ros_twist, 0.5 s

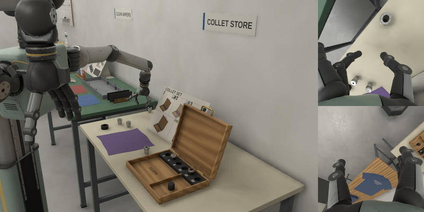R 479 -467 528, 0 0 -100, 0 100 0, 126, tips 0 -75 145, 23 74 147, 0 74 147, -23 74 147. L 215 869 98, -20 20 -96, 97 -7 -22, 45, tips 0 32 145, 23 -102 129, 0 -30 146, -23 -103 129. Base. Camera 882 -982 788, -26 90 -34, 96 28 -1

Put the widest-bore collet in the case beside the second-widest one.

right_twist: {linear: {x: 0.002, y: 0.000, z: -0.001}, angular: {x: 0.00, y: 0.00, z: 0.00}}
right_gripper: {position: 0.126}
right_thumb: {thumb_x: 0.000, thumb_y: 0.000, thumb_z: 0.000}
right_index: {index_x: 0.000, index_y: 0.000, index_z: 0.000}
right_middle: {middle_x: 0.000, middle_y: 0.000, middle_z: 0.000}
right_ring: {ring_x: 0.000, ring_y: 0.000, ring_z: 0.000}
left_twist: {linear: {x: 0.045, y: 0.155, z: -0.003}, angular: {x: 0.36, y: -0.39, z: -0.34}}
left_gripper: {position: 0.045}
left_thumb: {thumb_x: 0.000, thumb_y: 0.000, thumb_z: 0.000}
left_index: {index_x: 0.000, index_y: 0.000, index_z: 0.000}
left_middle: {middle_x: 0.000, middle_y: 0.000, middle_z: 0.000}
left_ring: {ring_x: 0.000, ring_y: 0.000, ring_z: 0.000}
cmd_vel: {linear: {x: 0.000, y: 0.000}, angular: {z: 0.000}}
